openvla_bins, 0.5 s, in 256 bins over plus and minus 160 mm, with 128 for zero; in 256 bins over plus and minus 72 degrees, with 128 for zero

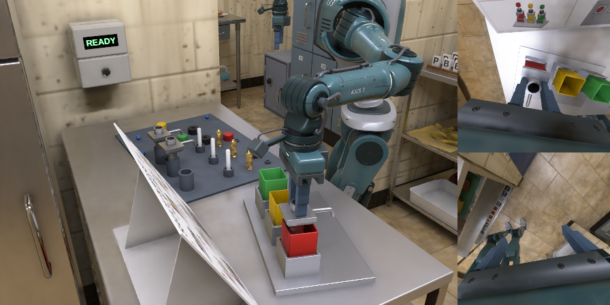R 216 -470 1788, 2 89 45, 24 -44 87, 110. L 127 96 765, 2 90 44, -16 -43 89, 28. Base. Camera 1475, -2 -89 -45

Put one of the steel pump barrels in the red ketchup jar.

128 128 128 128 128 128 255 133 134 132 121 126 133 50 128 128 128
